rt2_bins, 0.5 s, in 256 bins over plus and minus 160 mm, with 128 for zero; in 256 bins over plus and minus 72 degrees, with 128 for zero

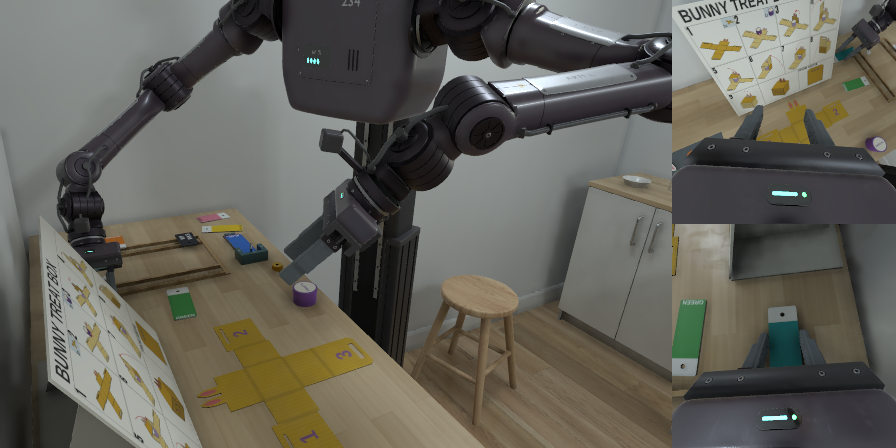R 458 -313 839, 28 54 -79, 89 -45 0, 44. L 451 167 1091, 41 -58 -71, -82 -58 0, 59. Base. Camera 902 523 1379, -78 -51 -38, -56 83 5

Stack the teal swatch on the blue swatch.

0 128 128 148 128 128 128 181 128 128 128 128 128 128 118 128 128 128
